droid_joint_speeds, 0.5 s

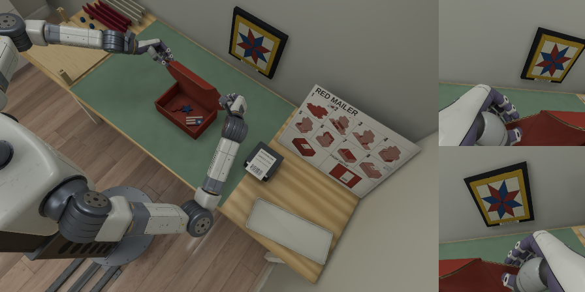R joints 34 35 -13 94 59 -62 45, 664 -226 982, 17 75 -64, 97 -23 -1, 11, tips 15 34 125, 21 60 126, 4 60 126, -13 60 122, -27 63 109. L joints 85 44 -96 94 56 -25 98, 671 72 983, 11 -76 -64, -99 -15 1, 13, tips 15 -32 124, 21 -59 126, 4 -62 125, -12 -60 122, -28 -63 109. Torso joints 680. Base. Camera 178 -510 1837, 34 20 -92, 60 -80 5

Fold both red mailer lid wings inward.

[-0.06, -0.03, -0.01, 0.09, -0.19, 0.02, 0.19, 1.00, 0.002, 0.014, -0.003, 0.000, -0.010, -0.003, 0.000, -0.006, -0.002, 0.000, -0.008, -0.001, 0.000, -0.010, 0.000, -0.12, -0.02, 0.14, 0.07, -0.30, -0.17, 0.27, 1.00, 0.000, -0.011, 0.000, 0.000, 0.012, -0.002, 0.000, 0.013, 0.000, 0.000, 0.014, 0.000, 0.000, 0.013, 0.000, 0.000, 0.000, 0.000, 0.000]
